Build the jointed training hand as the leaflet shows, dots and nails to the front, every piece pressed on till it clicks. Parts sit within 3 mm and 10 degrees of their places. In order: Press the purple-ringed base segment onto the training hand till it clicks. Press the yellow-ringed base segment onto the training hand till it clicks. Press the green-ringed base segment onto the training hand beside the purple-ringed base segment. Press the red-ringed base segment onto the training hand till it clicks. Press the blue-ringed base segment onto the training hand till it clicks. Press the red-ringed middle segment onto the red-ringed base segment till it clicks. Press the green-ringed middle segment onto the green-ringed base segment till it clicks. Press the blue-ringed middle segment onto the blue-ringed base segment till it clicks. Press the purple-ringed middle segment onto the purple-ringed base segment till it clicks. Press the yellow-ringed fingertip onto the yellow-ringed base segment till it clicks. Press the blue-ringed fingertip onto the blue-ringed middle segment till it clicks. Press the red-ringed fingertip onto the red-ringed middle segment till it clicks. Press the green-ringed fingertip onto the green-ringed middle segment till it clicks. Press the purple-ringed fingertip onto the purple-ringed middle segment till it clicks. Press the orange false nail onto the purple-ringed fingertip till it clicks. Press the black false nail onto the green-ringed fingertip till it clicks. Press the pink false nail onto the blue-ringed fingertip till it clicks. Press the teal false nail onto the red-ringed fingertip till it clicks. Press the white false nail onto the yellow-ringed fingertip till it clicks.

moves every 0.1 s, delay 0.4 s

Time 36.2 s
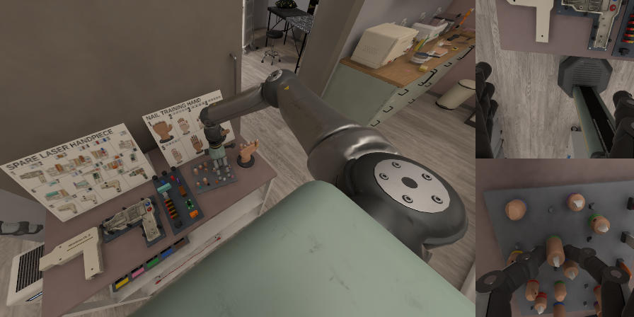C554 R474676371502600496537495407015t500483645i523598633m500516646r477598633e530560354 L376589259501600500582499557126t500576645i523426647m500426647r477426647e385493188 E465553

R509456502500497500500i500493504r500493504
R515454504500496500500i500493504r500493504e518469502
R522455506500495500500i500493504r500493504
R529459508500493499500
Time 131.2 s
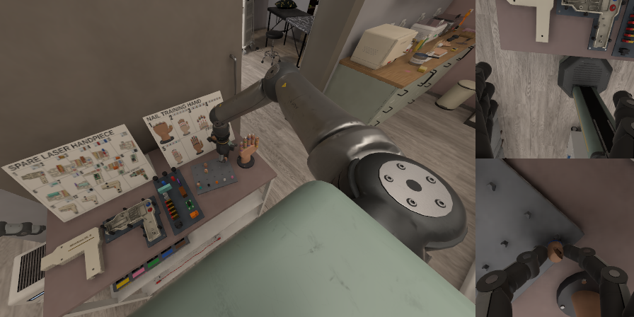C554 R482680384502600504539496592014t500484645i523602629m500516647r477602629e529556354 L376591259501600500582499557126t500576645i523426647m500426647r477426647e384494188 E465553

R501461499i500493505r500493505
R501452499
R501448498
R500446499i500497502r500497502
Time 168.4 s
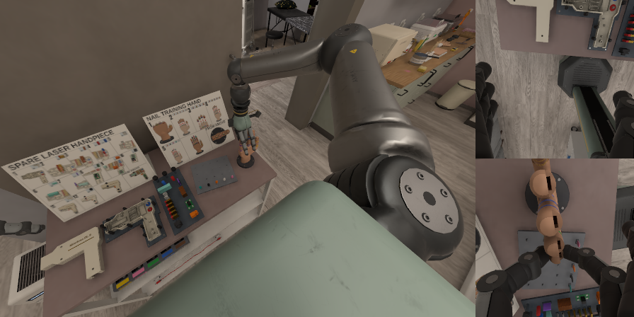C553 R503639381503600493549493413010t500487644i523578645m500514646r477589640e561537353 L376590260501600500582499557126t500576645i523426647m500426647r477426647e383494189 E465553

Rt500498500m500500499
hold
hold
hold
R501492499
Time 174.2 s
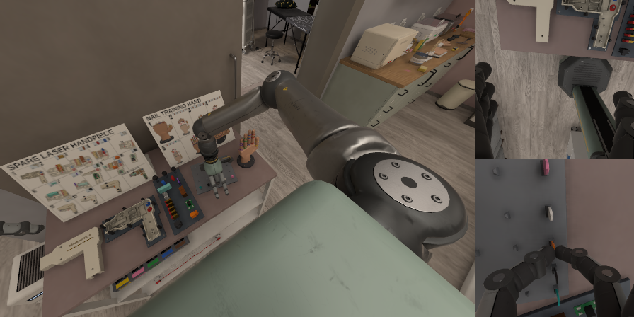C554 R473676347506599486536485408000t500492644i523597634m500507645r477597634e529561353 L376590259501600500582499557126t500576645i523426647m500426647r477426647e384494188 E465553

R522461520499496500500i500494503r500494504e521472503
R525459523499495500500i500493504r500493504
R526460525500494500500r500497502
R526459526500494500500i500495503
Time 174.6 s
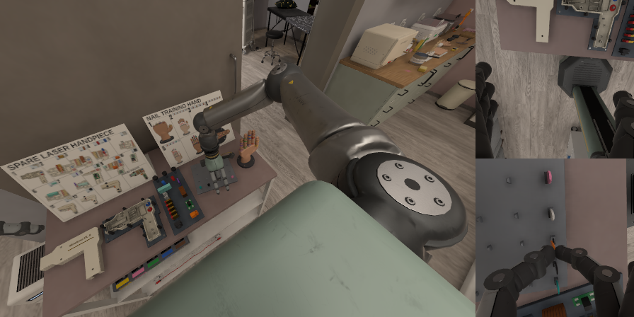C554 R475668349506599486537485408000t500492644i523588640m500507645r477588640e532557354 L376590259501600500582499557126t500576645i523426647m500426647r477426647e384494188 E465553

R526460524500494499500r500499500
R525459525500494499500r500501499
R525460524500494500500r500500499
R524461524500495500500i500500499r500498501
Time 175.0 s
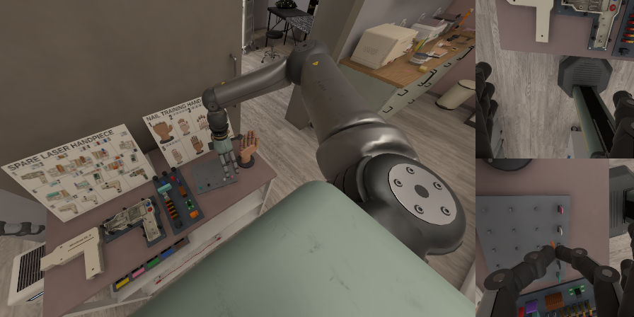C554 R485651360506599486545485412000t500492644i523582644m500507645r477583643e543545355 L376590259501600500582499557126t500576645i523426647m500426647r477426647e384494188 E465553

R522466521500496500500e508478494
R519474517500497499500i500499500r500496502e502477494
R513484512e499486496
R508492508e498493498
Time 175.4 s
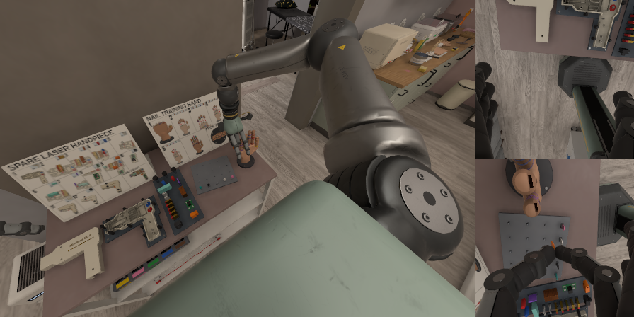C554 R497633371508599487552485416000t500492644i523580645m500507645r477583643e553535353 L376590259501600500582499557126t500576645i523426647m500426647r477426647e384494188 E465553

R505497504e498499500
hold
hold
hold
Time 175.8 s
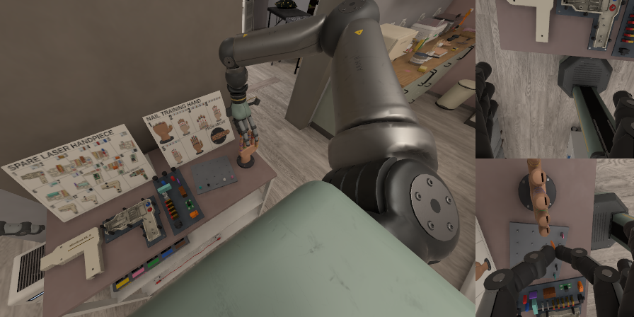C554 R503624378509599487555484418000t500492644i523579645m500507645r477579645e556526351 L376590259501600500582499557126t500576645i523426647m500426647r477426647e384494188 E465553

hold
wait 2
R500500498
hold
hold
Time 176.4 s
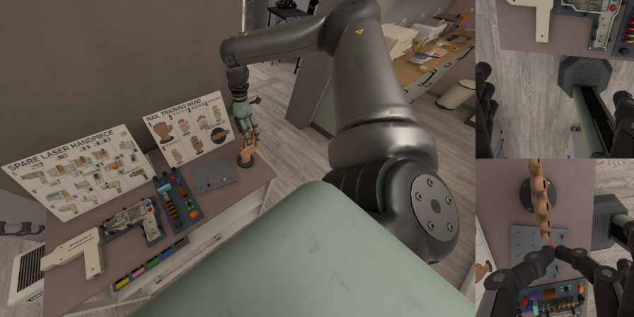C554 R504624379509599487555484418000t500492644i523578645m500507645r477579645e556526351 L376590259501600500582500557126t500576645i523426647m500426647r477426647e384494188 E465553

hold
R501501499500499500500
R502504499500498500500
R502506498500498500500
R502507498
R501507499500499501500
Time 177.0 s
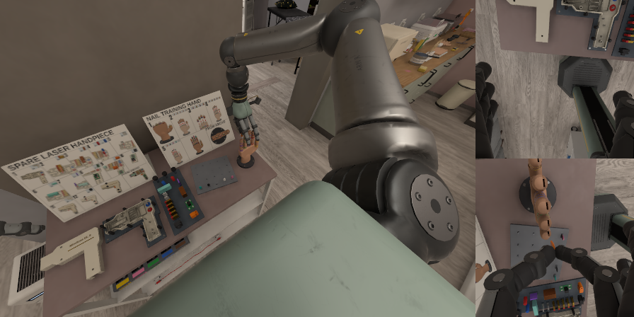C554 R504624379509599487555484418000t500492644i523578645m500507645r477579645e556526351 L376590259501600500582500557126t500576645i523426647m500426647r477426647e384494188 E465553

R501508499
R501506499
R500504500
R499503500
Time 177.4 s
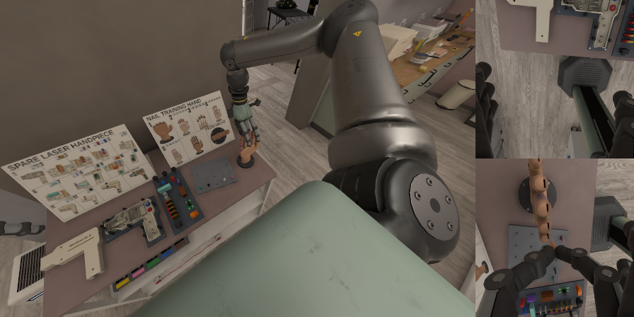C554 R504626379509599487557484419000t500492644i523578645m500507645r477579645e556528351 L376590259501600500582500557126t500576645i523426647m500426647r477426647e384494188 E465553

R500502500
R500502500
R501502499
R501502499
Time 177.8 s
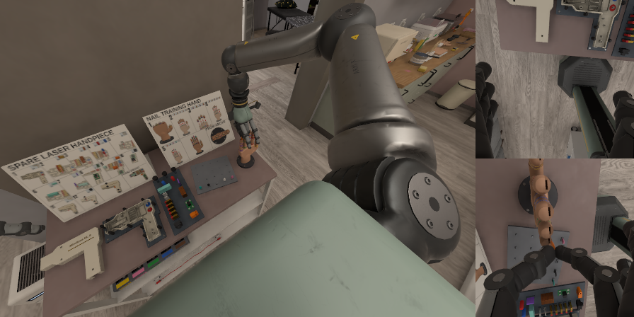C554 R504629379509599487558484420000t500492644i523578645m500507645r477579645e556529351 L376590259501600500582500557126t500576645i523426647m500426647r477426647e384494188 E465553

R500502499
R500501499
R500501499
hold
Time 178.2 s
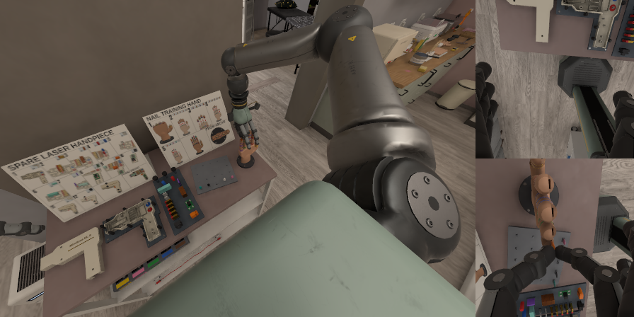C554 R504631379509599487558484420000t500492644i523578645m500507645r477579645e556530352 L376590259501600500582500557126t500576645i523426647m500426647r477426647e384494188 E465553

hold
hold
Rt500506497m500492496r500499500
Rt500500499m500499500r500499500
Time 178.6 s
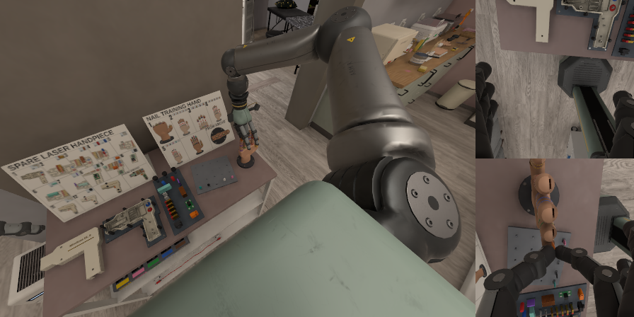C554 R504632379509599487558484420000t500492644i523578645m500507645r477579645e555530352 L376590259501600500582500557126t500576645i523426647m500426647r477426647e384494188 E465553

Rt500499500m500501500r500501500
Rt500499500r500501500
Rt500499500m500501500
Rt500499500
Rt500496500m500504500
